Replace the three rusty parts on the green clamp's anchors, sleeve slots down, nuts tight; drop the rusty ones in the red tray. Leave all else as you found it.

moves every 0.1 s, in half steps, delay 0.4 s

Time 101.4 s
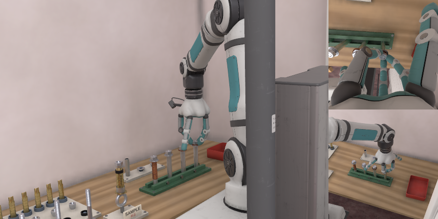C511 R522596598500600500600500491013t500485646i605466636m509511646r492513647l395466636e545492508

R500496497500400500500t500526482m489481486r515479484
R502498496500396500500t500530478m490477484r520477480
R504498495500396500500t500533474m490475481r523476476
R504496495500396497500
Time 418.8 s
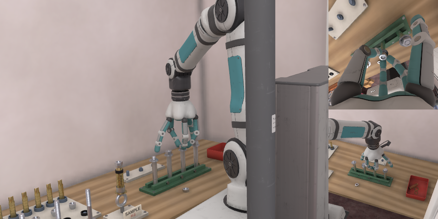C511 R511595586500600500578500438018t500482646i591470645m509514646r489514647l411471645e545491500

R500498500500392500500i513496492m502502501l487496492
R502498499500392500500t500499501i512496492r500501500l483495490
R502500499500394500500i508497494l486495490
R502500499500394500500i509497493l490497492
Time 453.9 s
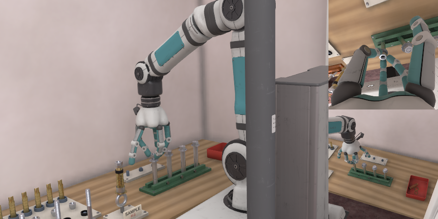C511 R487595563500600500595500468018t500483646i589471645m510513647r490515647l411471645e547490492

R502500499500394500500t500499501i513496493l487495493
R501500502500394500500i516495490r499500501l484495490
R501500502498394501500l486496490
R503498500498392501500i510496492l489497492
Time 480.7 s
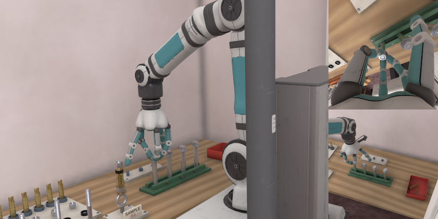C511 R487596563500600500579500438015t500484646i590471645m508512646r490513646l410471645e546490493

R503500500498392501500m502501499
R503498500498394501500t500498500m502501499r499502500
R501498502501394502500i509497495m502502500l491497495
R500498500501392502500t500499501i513496492m502502501l487496492
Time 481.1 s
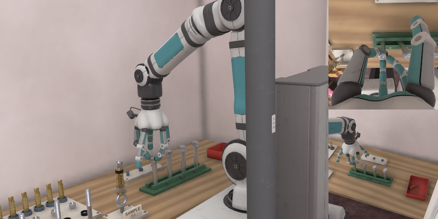C511 R487596563500600500600500493019t500482646i590471645m509515646r489514647l410471645e546490493

R502500499500392500500i513496492r500501500l487496492
R503500500500394500500i511496492l489496492
R503500500500394500500i509497493l490497493
R503498500500394500500i508497494l492497493
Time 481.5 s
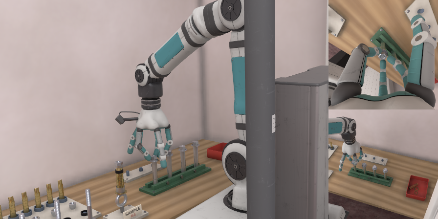C511 R487596563500600500574500567023t500480646i593470643m511516645r488516646l407470643e546490493

R502498499500392500500t500499500i506498495l494498495
R500498500500392500500i504499497
R500498500500394500500l498499498
R501500502500394500500i503499497l499500499
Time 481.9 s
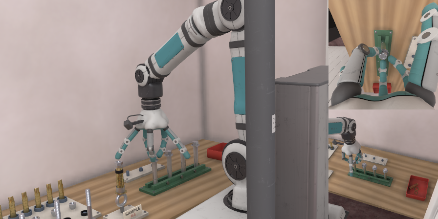C511 R487596563500600500503500600025t500479646i607465634m512517646r488517646l392465634e546490493

R503500500500394500500i502499498
R503498500500394500500
R502498499500392500500
R502498499500392500500
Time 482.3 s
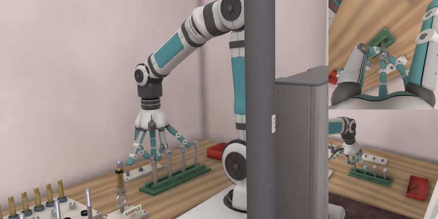C511 R487596563500600500431500572026t500478646i611464631m512517646r488517646l388464630e546490493

R503500500500394500500
R501500502500394500500
R501500502500394500500
R502498499500394503500
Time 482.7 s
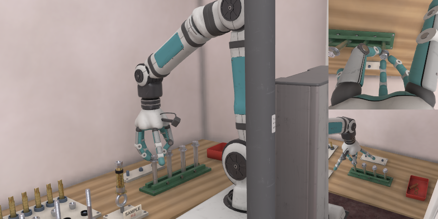C511 R487596563500600500400500500026t500478646i612463629m512517646r488517646l387464629e546490493

R502498499500392503500
R503498500500392500500
R503500500502394499500
R500500500500394500500t500504500m498497500r502498500
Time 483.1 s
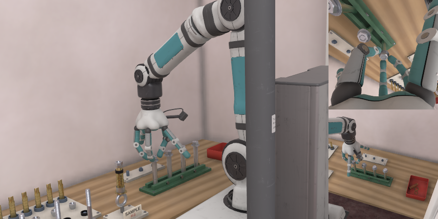C511 R487596563500600500430500428026t500478646i613463629m512517646r488517646l387464629e546490493

R500498500500394500500t500505500m498496500r503497500
R503498500501416502500m498496500r503497500
R503498500501458502500t500505500m499498500r503496500
Rt500501499m499498499r501499499
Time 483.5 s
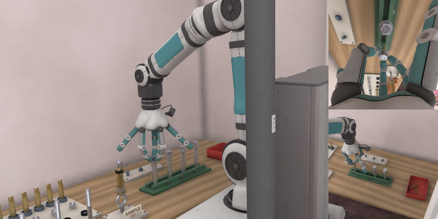C511 R487596563500600500503500400025t500478646i613463629m512517646r488517646l387464629e546490493

Rt500505497i499501501m497496497r503496497l502500502
Rt500509494i496502504m494492494r506493494l506502505
R503500500500526500500t500517489i494502505m490486490r511486490
R503498500500568500500t500520487i494502505m488483488r513484488l506502505
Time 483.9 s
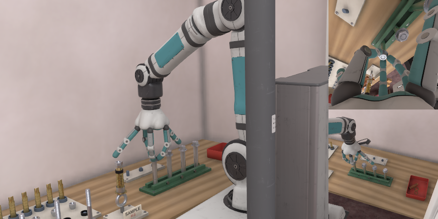C511 R487596563500600500549500413018t500484647i613463629m510515647r489514647l387464629e546490493

R501498502500596500500t500521486i494502505m487483487r514483487l506502505
R501496502500604500500t500523483i494502505m485481484r515481484l506502505
R503496500500606500500t500525481i494502505m482479482r517479482l506502504
R503496500500606500500t500526479i494502504m481479480r517478480l506502504
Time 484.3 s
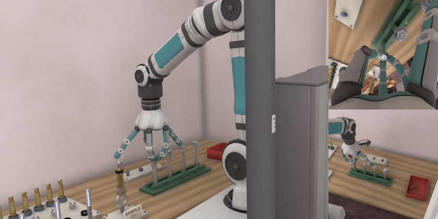C511 R487597563500600500536500407015t500486645i608465633m510513646r490513646l393465634e546490493

R501496502500606500500t500526480i497501502l506502504
R500496500500608500500r518478480l507502504
R500496500500608500500i497501501m480480481
R501496502500606500500
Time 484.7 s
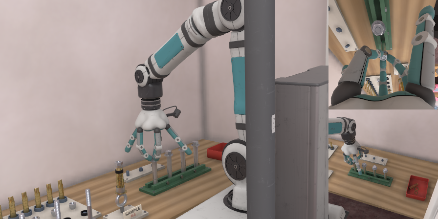C511 R487597563500600500460500408014t500487644i602467639m511511645r490513646l400468639e546490493

R501496502500606500500i497501502m479481481l503501501
R500496503500606500500i495502503m478481480l503501501
R500496503500606500500
R500496503500606500500i497501501m478482480l502501501
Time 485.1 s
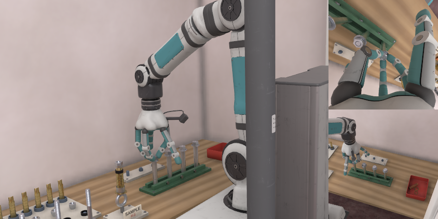C511 R487597563500600500406500465013t500487644i597469641m511511645r490513645l406470643e546490493

R501496504500592500500i498500501r518479481
R501494504500564500500
R501494504500544500500i497501501m477482480
R501496504501538502500i498501500
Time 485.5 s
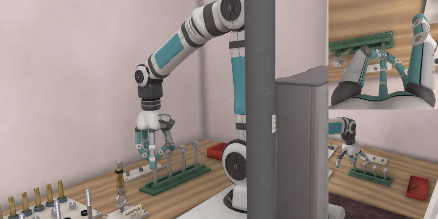C511 R487597563500600499409500542013t500487644i593470644m511511645r490513645l410471644e546490493

R502496503501538502500
R502494503500536500500i499500500m476483480
R501494504500536500500
R501496504502538499500t501525481m474484480
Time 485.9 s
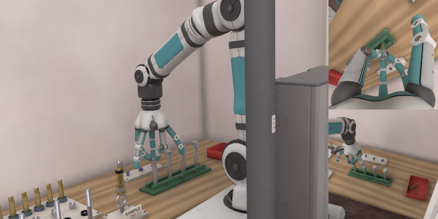C511 R487597563500600499438501578013t500487644i590471645m511511645r491513645l411471645e546490493

R501494504502538499500
R501494504500536500500
R502496506500538500500t501525481m473484479r516477480
R504494505501538502500
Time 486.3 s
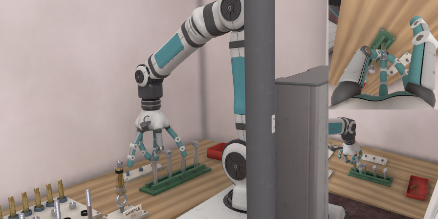C511 R487597563500600499461501592014t500487644i589471645m512510645r492513645l411471645e546490493

R504494505501538502500
R504496505500538500500
R502494503500538500500t501525481m471485478
R504494505500536500500t501525481
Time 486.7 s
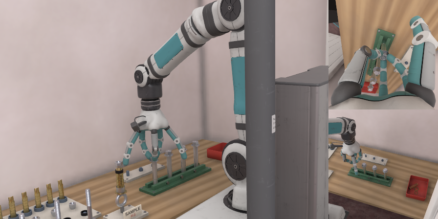C511 R487597563500600500488501599014t500487644i589471645m512510645r492513645l411471645e546490493

R504496505500538500500t502525481
R504496505500538500500t502525481m471485478r516477480
R502494503500530500500t502525481
Rt502526481
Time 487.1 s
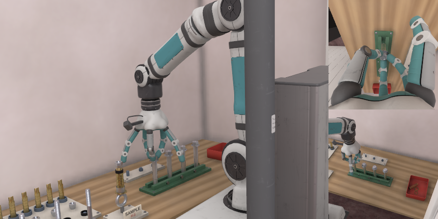C511 R487597563500600500516500599014t500487644i589471645m512510645r492513645l411471645e546490493

Rt502527480m483481482r513478482
Rt501527480m497476485r516483484
R497498510t500525480m501481490r515494491
R501504502497500500500t500519485i501500500m502482491r513497494
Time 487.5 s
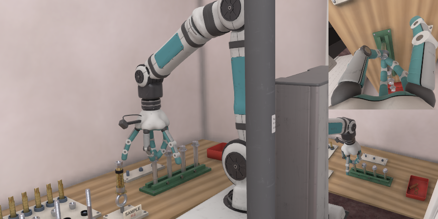C511 R488597563500600499538501592013t500486644i589471645m499516643r493511644l411471645e546490493

Rt500521484m500483491
R502506503500500500500t500520483r514496492
hold
R501500502500500500500m495486490
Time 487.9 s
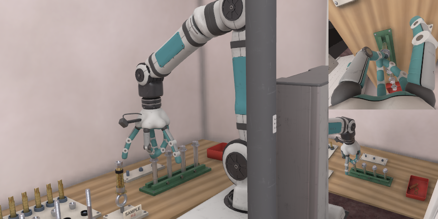C511 R488596562500600499539501592002t500492641i589471645m494509638r492496637l411471645e547490492

hold
Ri499500500
Rm496487490
Rt500519483r514497492
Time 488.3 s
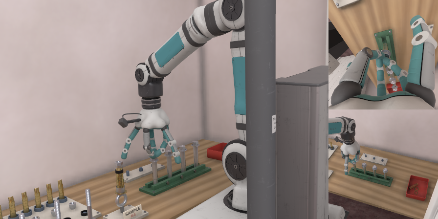C511 R488596561500600498540502592000t500492642i590471645m499505639r491497637l411471645e547490492

R501500502500500500500m497487490r513497492
Rt500518483r513498492
hold
Rt500517484m498487490
R502500503503490500500t500515485i502500500m499488491r508497493l499499499
R502502509504474502500t500505494i509497496m505497498r502504500l491497495
R501504514503466500500t500491501i517495490m514509506r493516507l487495492
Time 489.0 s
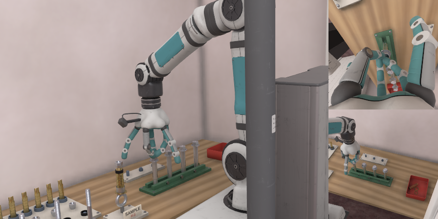C511 R487596561500600498541502591000t500493641i589471645m499505639r491497637l411471645e547490492

R499502513503466500500t500481506i518494488m518515509r489522511l482494488
R502502509500474500500t500482507i515495488m515516509r489520510l484495489
R502506503500484500500t500487505i510497492m512517509r492517508l488496491
Rt500497501m511518509r501508502l494498495
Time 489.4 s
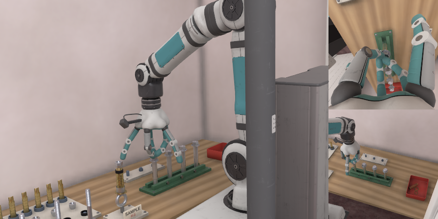C511 R487596562500600499530501595000t500491640i594470643m502504638r490498635l407470643e547490492

Rt500502500m511520510r504503501
Rm501503501r504500500
R502498499m497496498
Rm495494498r501498500
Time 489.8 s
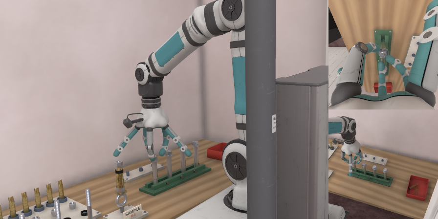C511 R487596563500600500515500599034t500472647i612464630m514514644r480520647l388464630e547490492

Rr501499500
Rt500499500m499500499r500501500
R503490500t500495500m502504499r498504500
R503478500500498500500t500492500m504507500r496506500
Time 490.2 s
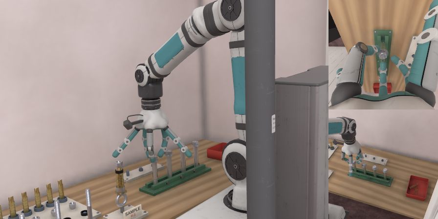C511 R487596563500600500514500599037t500475647i613464629m517522648r484521647l387463629e546490493

R502456499500478500500t500490500m506509500r494508500
R503438498500452500500t500489500m507509500r493509500
R508428494500428500500t500489500m507509500r493509500
R516428488500412500500t500489500m507510500r493510500
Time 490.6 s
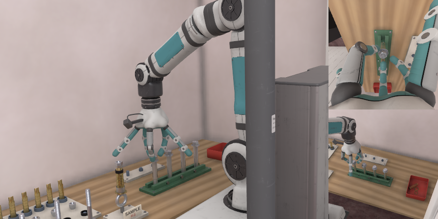C511 R487595563500600500514500599039t500472647i613464629m516522646r484523647l387463629e547490492

R520436483500412500500t500489500m507510500r493510500
R522446479500422500500t500489500m507510500r493510500
R518462484500446500500t500489500m507510500r493510500
R515478489499472498500t500492500r494507500
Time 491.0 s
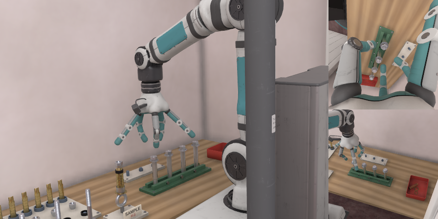C511 R488582562500600500474500596065t500459647i613464629m524532647r477532647l387463629e550490488

R506490495499490498500
hold
hold
hold
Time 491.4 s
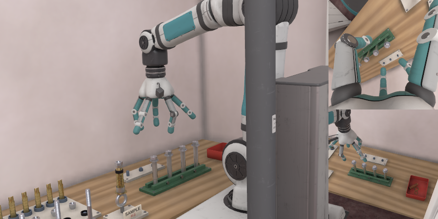C511 R492572558499600500431499572092t500445647i613464629m532544647r468544647l387463629e556491481

hold
hold
hold
hold
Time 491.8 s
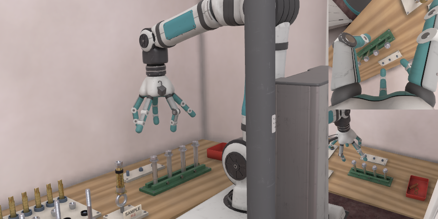C511 R493571558500600500429500571099t500443647i613464629m534546647r466546647l387463629e556491481

hold
hold
hold
hold
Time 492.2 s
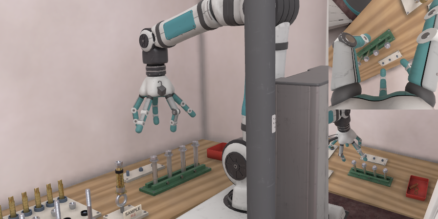C511 R493571558500600500429500571099t500442647i613464629m534546647r466546647l387463629e556491481

done
